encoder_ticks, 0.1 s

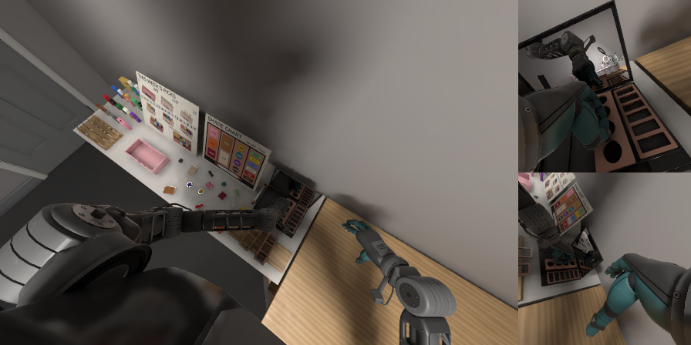R joints -17 43 -1 132 53 -68 -17, 379 -233 264, 0 1 -100, 70 71 1, 96, tips 15 -12 123, 21 106 124, 4 106 125, -13 107 122. L joints 3 16 -55 88 161 52 -102, 387 2 16, 0 -22 -98, -99 -12 3, 0, tips 17 -37 106, 19 -53 108, 7 -45 62, -10 -43 55. Torso joints 718. Base. Head 35 69. Camera 206 32 897, 30 21 -93, 57 -82 0
1860,2533,2033,3546,2646,1271,1850,96,15,-12,123,21,106,124,4,106,125,-13,107,122,2083,2226,1424,3049,3876,2644,887,0,17,-37,106,19,-53,108,7,-45,62,-10,-43,55,718,0,0,2048,2446,2831

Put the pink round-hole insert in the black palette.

1860,2533,2033,3546,2646,1271,1851,96,15,-12,123,21,106,124,4,106,125,-13,107,122,2085,2220,1424,3032,3872,2634,893,0,18,-43,104,20,-48,105,7,-45,62,-10,-43,55,719,0,0,2048,2445,2831
